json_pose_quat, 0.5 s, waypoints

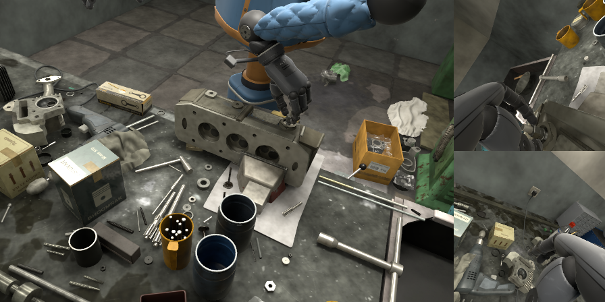R 525 79 366, 0 0 -100, 100 0 0, 96, tips 17 -13 122, 29 106 123, 6 107 125, -18 107 121. L 217 421 184, -29 13 -95, 11 -98 -16, 10, tips 17 -28 123, 25 -65 125, 6 -44 75, -13 -41 67. Camera 712 892 647, -42 -61 -68, -87 49 9
{"right": {"position": [0.525, 0.079, 0.366], "rotation": [0.000, -0.707, -0.707, 0.001], "gripper": 0.096, "thumb": [0.017, -0.013, 0.122], "index": [0.029, 0.106, 0.123], "middle": [0.006, 0.107, 0.125], "ring": [-0.018, 0.107, 0.121]}, "left": {"position": [0.217, 0.421, 0.184], "rotation": [0.073, -0.985, -0.067, 0.143], "gripper": 0.010, "thumb": [0.017, -0.028, 0.123], "index": [0.025, -0.065, 0.125], "middle": [0.006, -0.044, 0.075], "ring": [-0.013, -0.041, 0.067]}}

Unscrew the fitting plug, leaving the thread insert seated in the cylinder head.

{"right": {"position": [0.524, 0.079, 0.366]}, "left": {"position": [0.216, 0.423, 0.184], "rotation": [0.100, -0.980, 0.115, 0.127], "thumb": [0.016, -0.028, 0.123]}}
